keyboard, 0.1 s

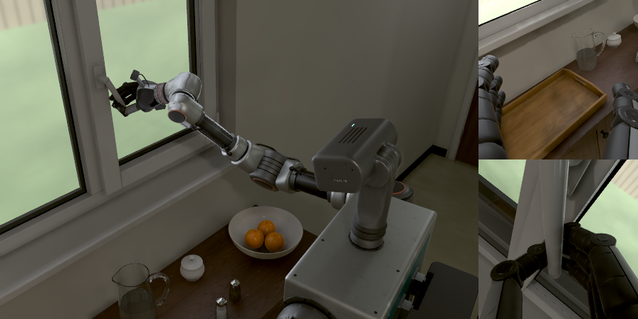R -350 567 1275, -90 30 30, 13 -47 87, 0, tips 0 -11 144, 23 -3 142, 0 2 145, -23 0 144. L -267 910 561, -32 19 93, 90 35 25, 126, tips 0 76 145, 23 -74 147, 0 -74 147, -23 -74 147. Base. Camera 1255, 1 51 86, 100 -1 0

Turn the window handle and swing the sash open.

R> d3 r6 w4 i4 l4 L> a1 r2
